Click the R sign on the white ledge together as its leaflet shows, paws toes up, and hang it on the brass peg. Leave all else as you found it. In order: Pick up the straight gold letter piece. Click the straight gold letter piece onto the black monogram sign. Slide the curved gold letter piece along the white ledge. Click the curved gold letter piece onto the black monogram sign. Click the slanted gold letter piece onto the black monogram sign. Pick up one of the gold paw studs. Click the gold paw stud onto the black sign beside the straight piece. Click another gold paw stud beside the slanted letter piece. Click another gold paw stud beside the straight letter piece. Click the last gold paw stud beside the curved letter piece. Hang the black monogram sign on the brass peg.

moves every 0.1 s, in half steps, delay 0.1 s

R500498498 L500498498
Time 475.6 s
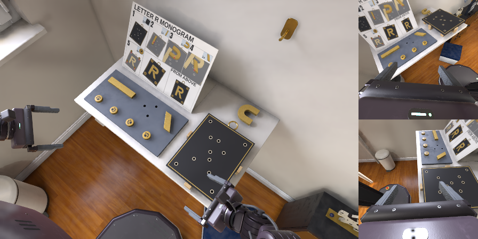C564 R512689280442565549561495579110e564589192 L401675328568567530523520405110e354556321

B504500506
B513501520
B525503538
B534505551
B539506557
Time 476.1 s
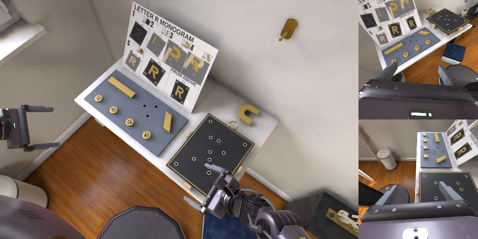C564 R511688290438565545554494584110e569589205 L396675329565567536530520407110e352555320

B538505556
R498500498 B531504546
B519503530
B507501512
hold
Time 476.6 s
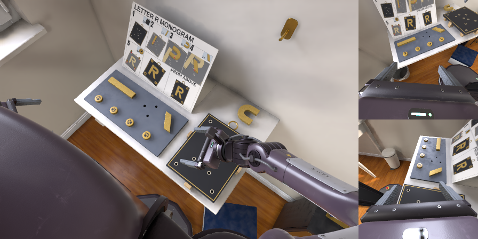C564 R505689318432565533540495592110e577589244 L385676338558567545545519413110e343556319

hold
hold
hold
hold
hold
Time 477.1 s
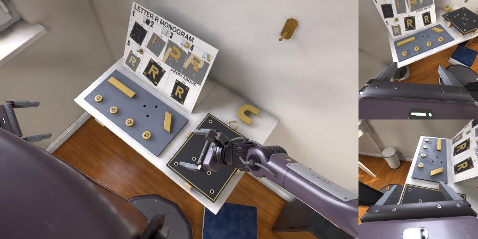C564 R506689316432565534540495592110e577589244 L386675336559567545545520413110e342556318

L499498494
hold
hold
R521492508500502500486 L511496508500490500460
R545484520500504502500 L522494524498480500460
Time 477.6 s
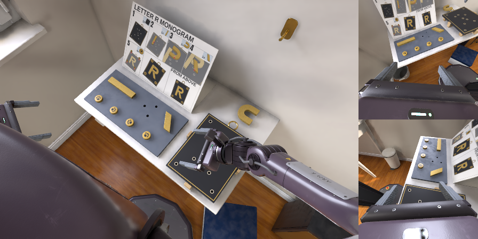C564 R506689316432565533540495592110e577589244 L386675336558567546546520413110e342556318

R570476530500504502500 L531490533496472499460
R584470534500506502500 L535488536496466499500
R589466537500506502500 L535488534496464499460
R590466535498506502500 L535488534496464499466
R590464535496508499500 L533488534496464499500
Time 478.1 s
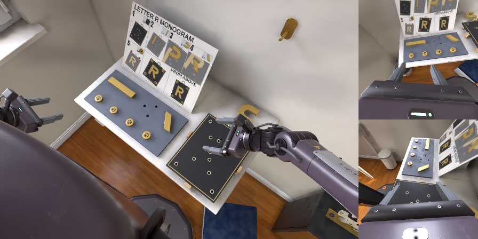C564 R527681326433564537545496589096e579584243 L394673346543569559570516430059e342555318

R588462535495508495500 L533488536498464500500
R588460535493510491500 L535488536496462497500
R588458533492510489500 L535488536496462497500
R590456529490510486500 L533488536496464497500
R589456529488510484500 L533488534496464497500
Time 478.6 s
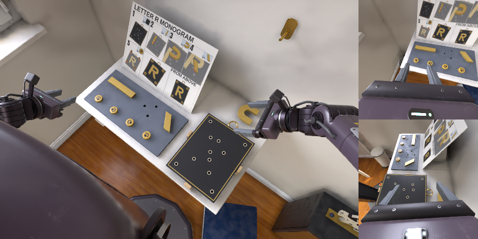C564 R551671335441571538552498585096e581577245 L404670357521570568590513458046e339561313

R585456526486512484500 L533488534498464498500
R579458523486512484500 L533490534498464498500
R564466519490508486500 L531490533498464498500
R542476513493504491500 L531488533499464496500
R521488506 L533488532499464496500
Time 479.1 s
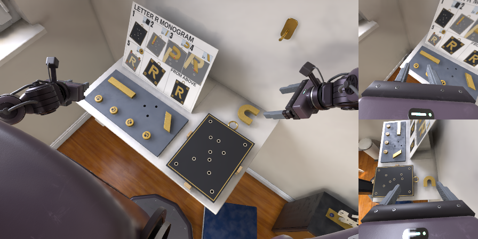C564 R572660342454582535560499580096e580569251 L413667367499571570599510491046e338584303

L534490530499464496500
L536490530499464496500
L535490532499464496500
R498498498 L535488532499464496500
L535488532499464496500
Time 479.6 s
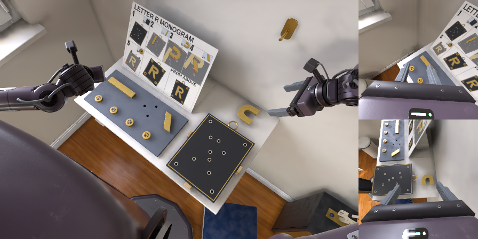C564 R574659343455583534560500580096e580568253 L423665376478573565596506526046e352605309

L533488532501464496500
L534488530501464496500
L536488530501464494500
L536488530501464494500
L532488530501464496500
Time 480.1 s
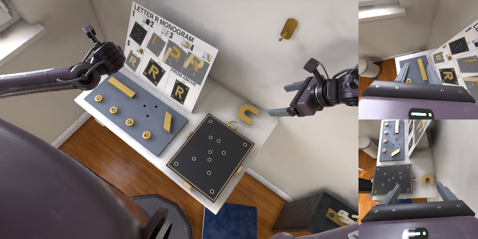C564 R574659343455583534560499580096e580568252 L433662385460574554582502557046e370613322

L532490528501466496500
L527492521501472496500
L518492515500480498500
L507494507500490498500
hold
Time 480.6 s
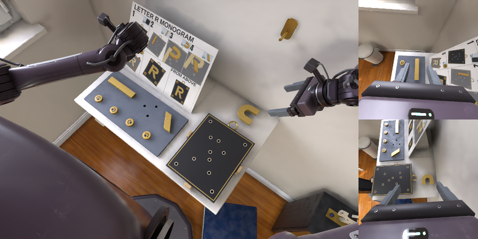C564 R574660343455583534560500580096e580568252 L441660392449575542564501577046e388615329

hold
hold
hold
hold
R496498497
R494498497
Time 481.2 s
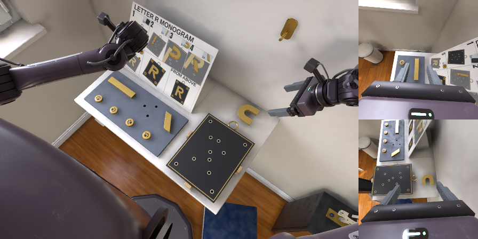C564 R574659343455583534560499580096e580568252 L440660392450575542564500577046e388615329

hold
hold
hold
L496500499
R496504497 L496504499
R496514497e496512512 L496514499e506516503
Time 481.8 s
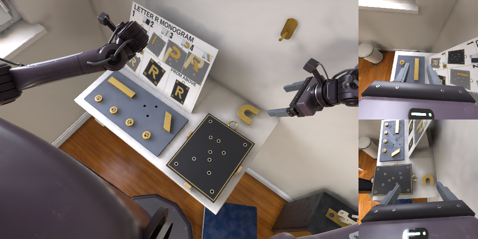C564 R574659343455583534560499580096e580568252 L440660392450575542564500577046e388615329

R498524498e498526510 L498526498e508530503
R498532500e496538510 L498534498e506540501
R498542500e496544510 L498542500e508542499
R496552497e496548513 L498552498e509546497
R498546498e496546512 L498546498e508544499
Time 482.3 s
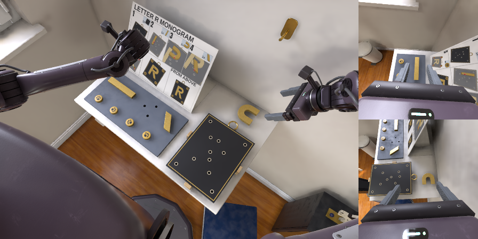C564 R574668343455583534560500580096e580576253 L440668392450575542564500577046e388623329

R498538498e496544510 L496538499e506542501
R496536497e497542508 L496536499e506542501
R496538497e497542508 L496540497e506542499
R498536498e496540510 L498538498e506540501
R498538498e496542510 L498538500e506542501
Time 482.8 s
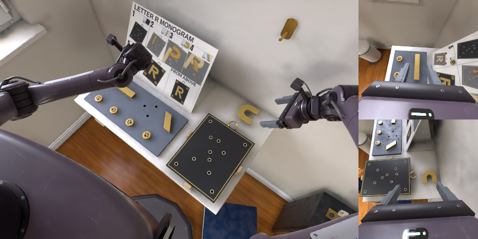C564 R574680343455583534560500580096e580587253 L440680392450575542564500577046e388634328

R496538499e496544510 L498540500e506544499
R496536499e496542510 L496540499e506542499
R498534498e497540508 L496534497e506538501
R498536498e496540510 L498534498e506540501
R496538497e496540510 L498538500e506542501
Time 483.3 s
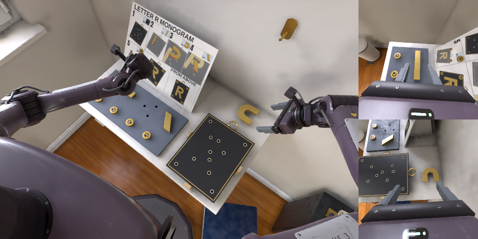C564 R574691343455583534560500580096e580598253 L440691392450575542564500577046e388645328

R496536499e497542508 L498538500e506542501
R498536500e497542508 L498538500e506542501
R498538498e497542508 L498540498e506542501
R496538497e497542508 L496540497e506542501
R498536498e497542508 L496536497e504542501
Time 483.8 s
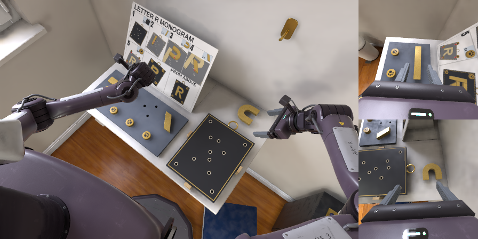C564 R574702343455583534560500580096e580609253 L440702392450575542564500577046e389656329

R498532498e499540506 L498532500e504542501
R498522500e499534506 L498524500e506536503
R498512498e499520508 L498512498e506520503
R498502498e497508508 Le506506501
hold
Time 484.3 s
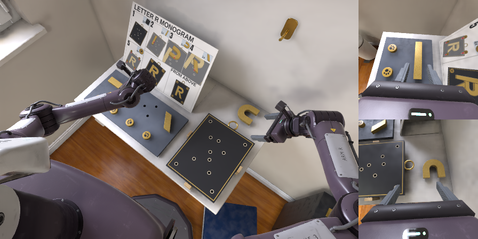C564 R574710343455583534560500580096e580618252 L440710392450575542564500577046e388665329

hold
R496500499
hold
L498500500
hold
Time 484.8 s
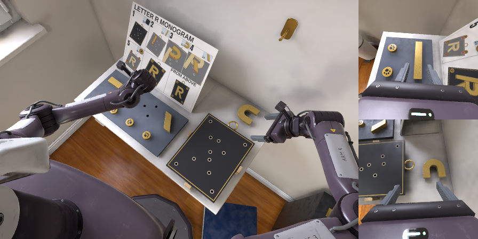C564 R574710343455583534560500580096e580618252 L440710392450575542564500577046e388665329

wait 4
L487510508500498500500
L473522518500496500500
L461534528502496500500
L456540533502496500500
L463538526
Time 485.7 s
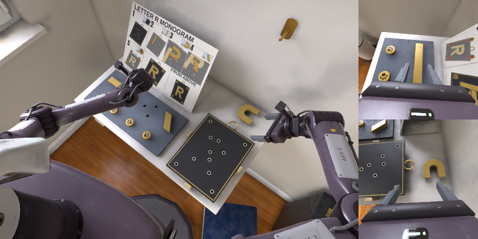C564 R574710343455583534560500580096e580618252 L435715396449575541562500578046e388667327

L477532515
L489522506
L496516501500500498460
L500508498500500498460
L498504498500500500460
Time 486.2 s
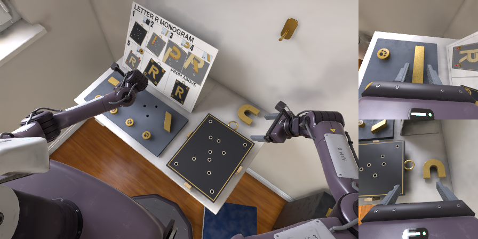C564 R574710343455583534560500580096e580618252 L430723400448575541562500579046e388669325

L498500500500500500460
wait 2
L498500498
hold
L498496498
L503480494
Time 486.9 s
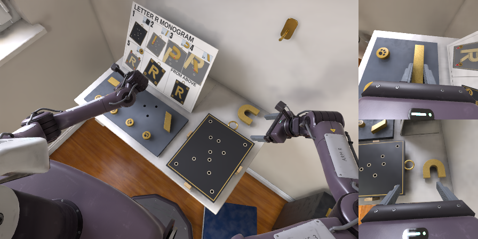C564 R574710343455583534560500580096e580618252 L430723400448575541562500579027e388669324

L506462491
L512458486
L519464481
L512480486
L503492494
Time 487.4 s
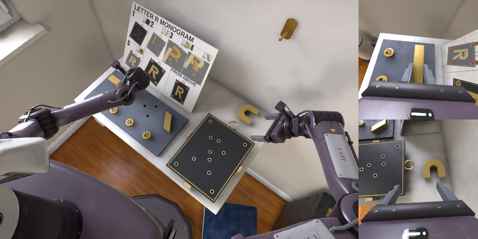C564 R574710343455583534560500580096e580618252 L434715397449575541562500579027e387667327

hold
hold
L516498486500508500500
L535494471500518500500
L552492458502528500500
L558492453500532500500
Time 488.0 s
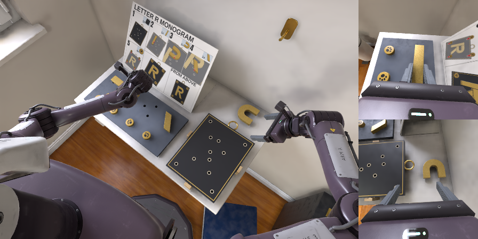C564 R574710343455583534560500580096e580618252 L438714394451575544567500575027e387667327

L563492450500534500500
L565490450500534500500
L565492448500536500500
L565492448500536500500e513498508
L563490448500534500500e517498509
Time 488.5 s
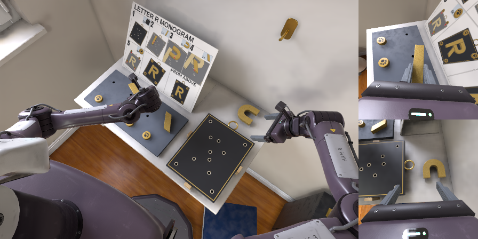C564 R574710343455583534560500580096e580618252 L456712380467575558587500549027e387666328

L563490448498534500500e517500505
L566492446498536498500
L568492446500536498500
L566492446500534500500
L566492446500534500500
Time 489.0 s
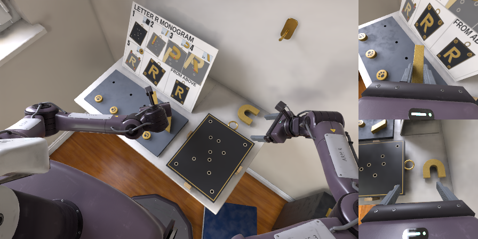C564 R574710343455583534560500580096e580618252 L474710366488575565598500518027e391665330

L564494444500534500500
L564494444500536500500
L566496446500536500500
L566498444498534500500
L564498444498534500500
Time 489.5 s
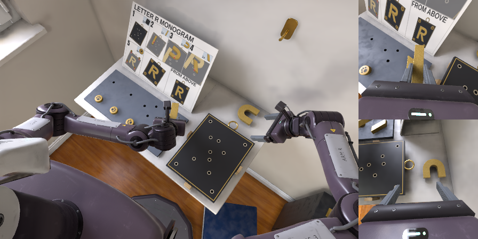C564 R574710343455583534560500580096e580618252 L493709351510575566599501484027e399666330

L564500444500536498500
L564500444500536498500
L564498444500534500500
L560500445500532500500
L552506452500530498500
